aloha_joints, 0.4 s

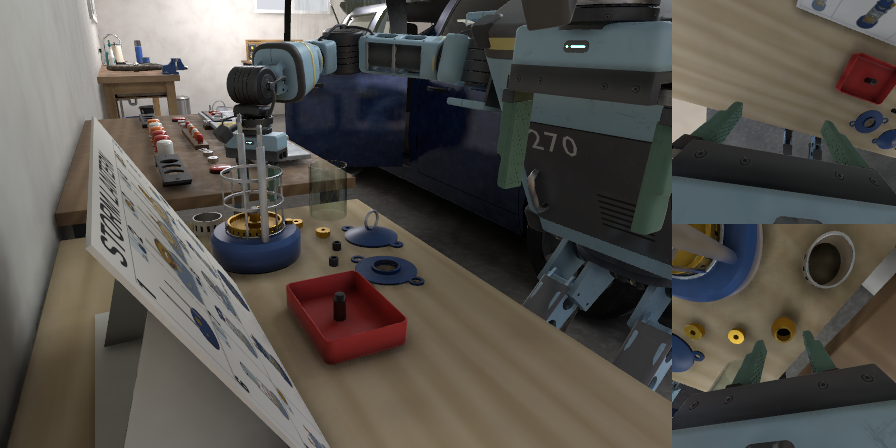R joints 131 65 -110 98 -87 80 -9, 507 -405 63, -1 0 -100, 66 -75 0, 52. L joints 130 49 -79 107 -77 106 -119, 476 242 238, 0 0 -100, 0 -100 0, 110. Torso joints 373. Base. Camera 808 465 349, -45 -82 -36, -88 48 0
[2.273, 0.853, -1.374, 1.866, -1.348, 1.851, -2.084, 1.00, 2.283, 1.128, -1.927, 1.713, -1.511, 1.391, -0.161, 0.47, 0.373, 0.000, 0.000, 0.000]

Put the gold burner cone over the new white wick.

[2.275, 0.853, -1.372, 1.866, -1.346, 1.853, -2.084, 1.00, 2.252, 1.107, -1.988, 1.697, -1.530, 1.302, -0.157, 0.47, 0.372, 0.000, 0.000, 0.000]
